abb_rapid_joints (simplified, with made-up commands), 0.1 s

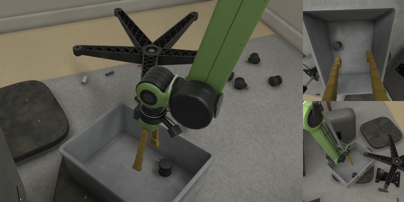R joints 51 81 167 1 84 4, 492 -563 226, 6 -8 -100, 82 57 1, 84. Torso joints 33. Camera 763 1 981, -34 -67 -66, -90 44 1
MoveAbsJ [51.1,81.3,166.7,0.6,83.9,4.1], v10, fine, tool0;
g_MoveTo 83.6;
Set_torso [32.6];

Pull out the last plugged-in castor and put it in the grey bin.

MoveAbsJ [51.2,76.9,165.8,0.7,83.9,4.0], v300, fine, tool0;
g_MoveTo 95.7;
